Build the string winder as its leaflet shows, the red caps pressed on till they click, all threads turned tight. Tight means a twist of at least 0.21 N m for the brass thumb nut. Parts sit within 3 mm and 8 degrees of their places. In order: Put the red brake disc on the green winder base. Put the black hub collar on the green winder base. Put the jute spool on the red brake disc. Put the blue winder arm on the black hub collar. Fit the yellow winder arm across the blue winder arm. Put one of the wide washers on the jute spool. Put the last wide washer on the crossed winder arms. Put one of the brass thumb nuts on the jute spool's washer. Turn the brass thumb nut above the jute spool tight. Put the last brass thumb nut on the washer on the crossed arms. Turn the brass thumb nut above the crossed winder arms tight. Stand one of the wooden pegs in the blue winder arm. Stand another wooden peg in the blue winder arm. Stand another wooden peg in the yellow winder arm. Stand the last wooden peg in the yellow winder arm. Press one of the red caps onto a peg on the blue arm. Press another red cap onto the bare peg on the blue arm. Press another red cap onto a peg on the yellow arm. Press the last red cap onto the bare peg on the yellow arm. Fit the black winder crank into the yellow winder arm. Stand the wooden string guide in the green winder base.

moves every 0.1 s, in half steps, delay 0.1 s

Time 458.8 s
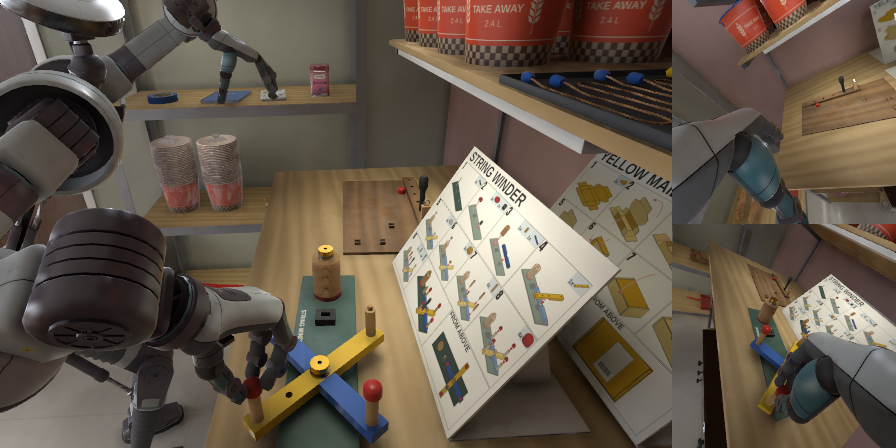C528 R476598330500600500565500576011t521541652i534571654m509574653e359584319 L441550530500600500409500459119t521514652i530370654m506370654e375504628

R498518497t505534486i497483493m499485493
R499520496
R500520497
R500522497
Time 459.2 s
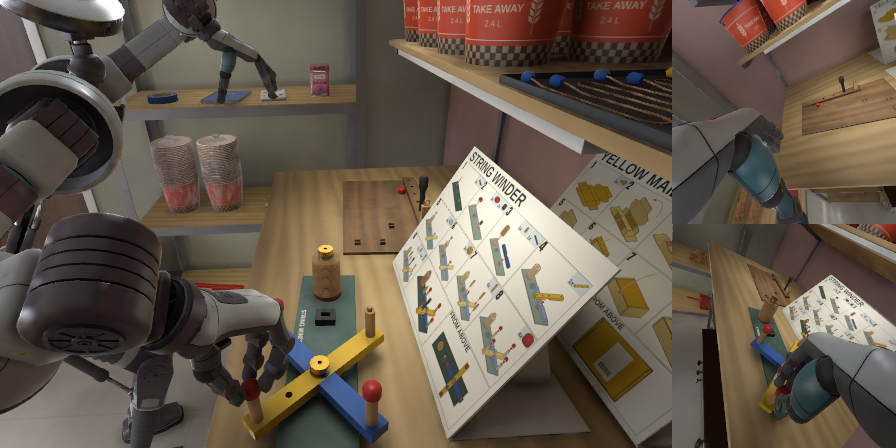C528 R476598330501600500565499576010t521541652i535570654m509574653e358585320 L440550530500600500409500459119t521514652i530370654m506370654e375504628

R500524497
hold
R502524496
hold
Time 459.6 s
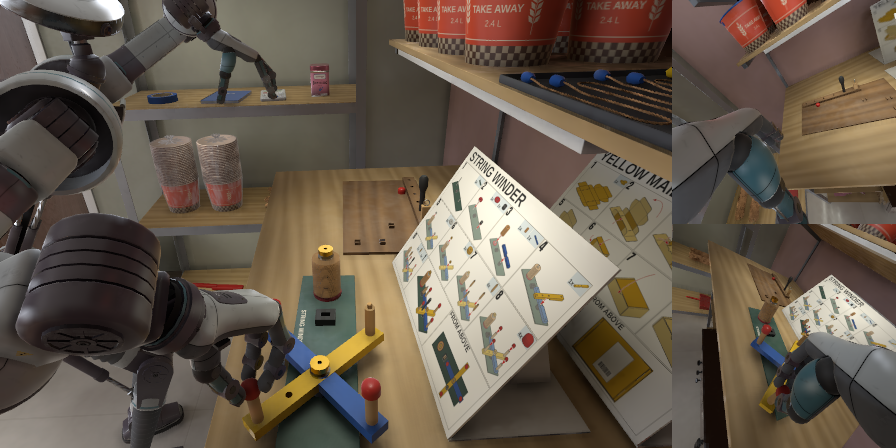C528 R476598330501600500565499576010t520541652i535569653m509574653e358585320 L440550530500600500409500459119t521514652i530370654m506370654e375504628

hold
hold
hold
hold
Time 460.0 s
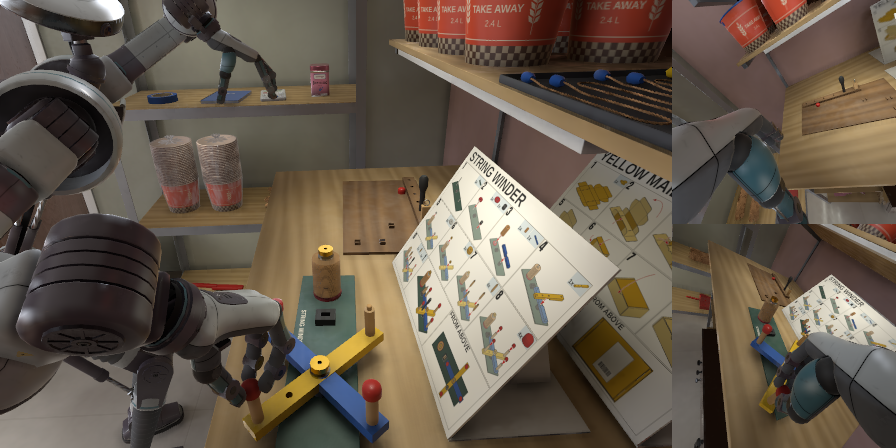C528 R476598330501600500565499576010t520541652i535569653m509574653e358585320 L440550530500600500409500459119t521514652i530370654m506370654e375504628

hold
R503504498
R500506497
hold
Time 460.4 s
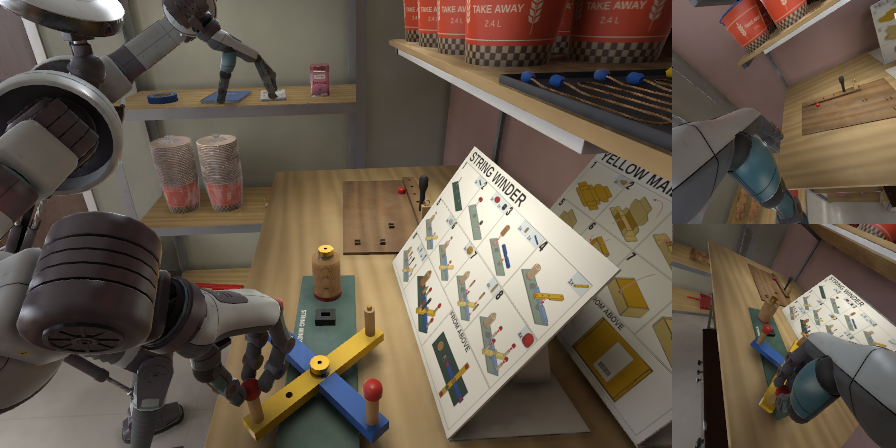C528 R476598330501600500565500576010t520542652i535570653m509574653e359585320 L441550530500600500409500459119t521514652i530370654m506370654e375504628

hold
hold
hold
R502504499t504526491i496489496m499488495
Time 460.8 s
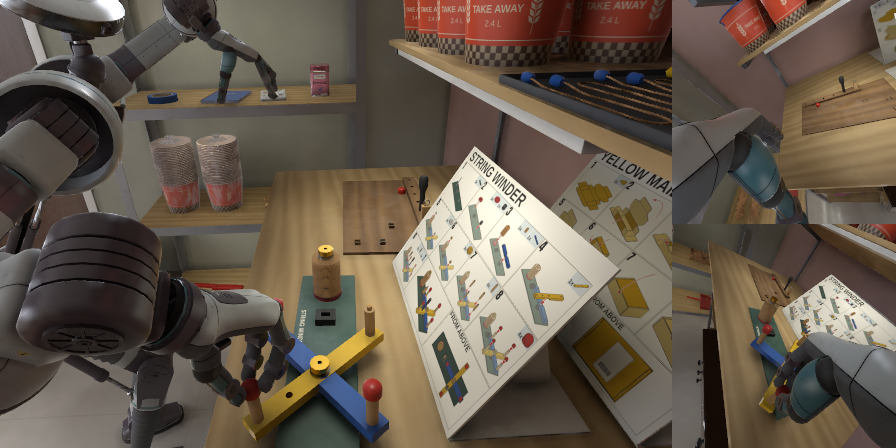C528 R476598330501600500565500576010t520542652i535570653m509575653e359585320 L440550530500600500409500459119t521514652i530370654m506370654e375504628

R502500499t501509498i499496499m500496499
Rt500499500i501500500m500501500
R500498500i501500500
Ri500501500
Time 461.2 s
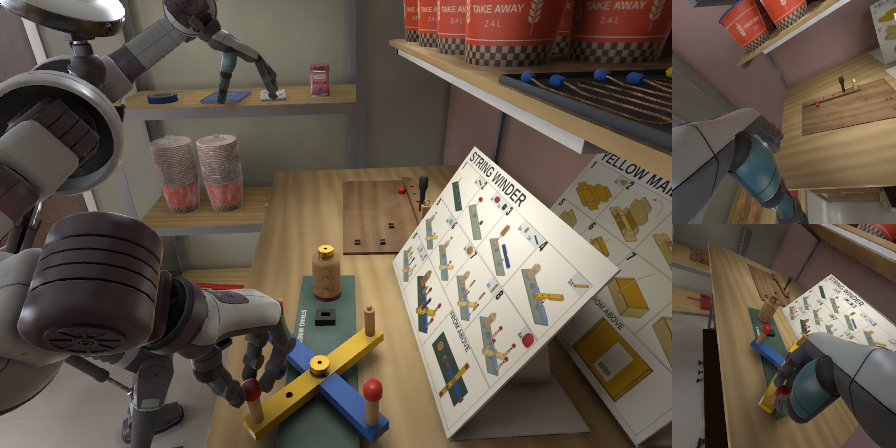C528 R476598330500600500565500576013t520539653i536571654m508576654e359585320 L441550530500600500409500459119t521514652i530370654m506370654e375504628

R500496500t500500499m500501500
R499492498t500498500i500503500m500503500
R500488500t501494500i500510500m500508500
R500484500t501492501i500514500m501511500
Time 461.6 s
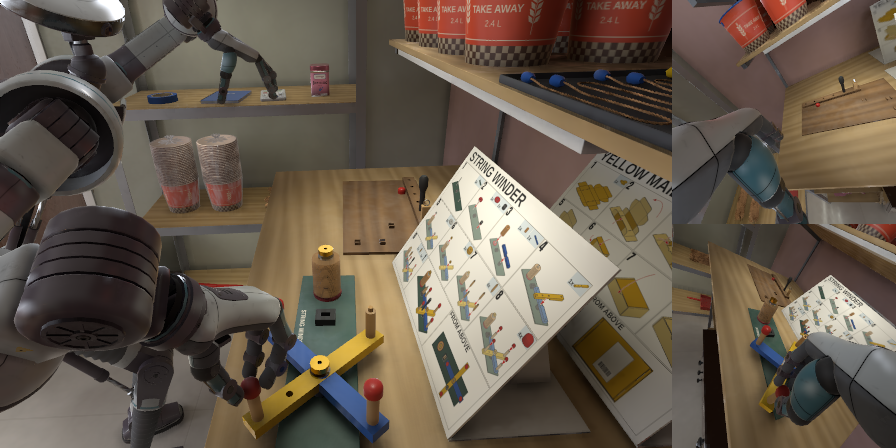C528 R476596330500600500565500576019t520537652i536574654m508579654e359584319 L441550530500600500409500459119t521514652i530370654m506370654e375504628

R500480500t501494500i498510500m501507500
R500480500t501497501m500501501
R500484500
R500492500
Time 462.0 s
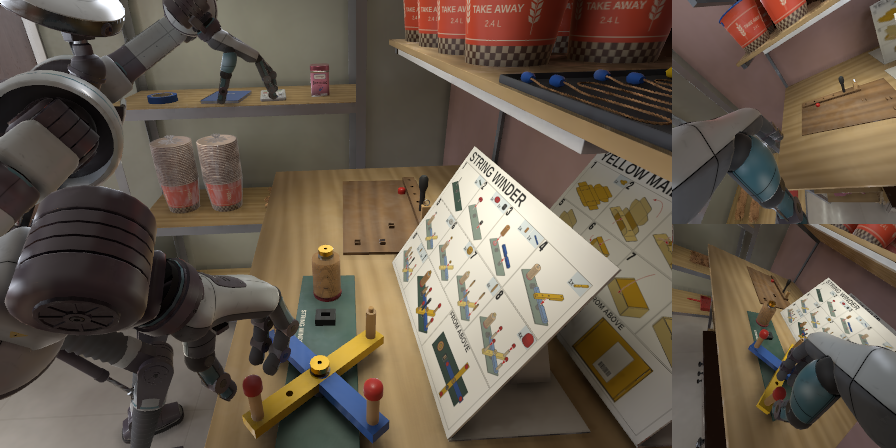C528 R476592330500600500565500576033t521531653i534584654m509585655e361583319 L441550530500600500409500459119t521514652i530370654m506370654e375504628

Rm500499500
R500500500
hold
Rt500502500m500498500
R500496510i500501501m500499500
R500490523t501507499i500499500m500497499
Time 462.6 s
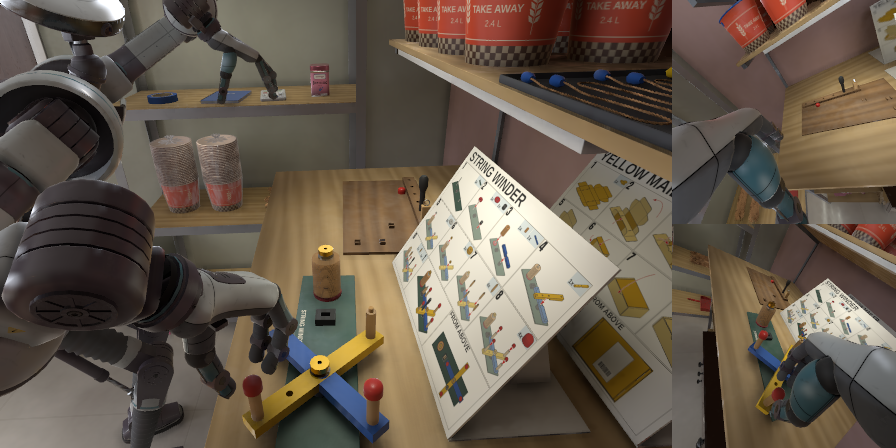C528 R476592330500600500565500576031t521533654i534585654m509583655e361583319 L441550530500600500409500459119t521514652i530370654m506370654e375504628

R503484546t500501500i500500501m500499500
R506480566t500501500i500499500e508488497
R512480591500498500500t500498500i500498500
R517482611500496500500
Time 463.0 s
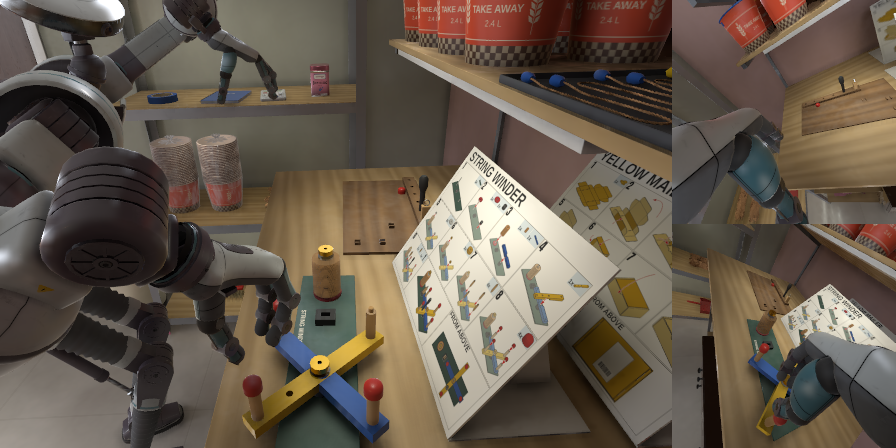C528 R477588344500600499565501576028t521535653i534584655m509582655e362581318 L441550530500600500409500459119t521514652i530370654m506370654e375504627

R521488623502494499500
R526492626502492499500e542482496
R529498626502490499500e552474495
R531502625503490500500e558472496
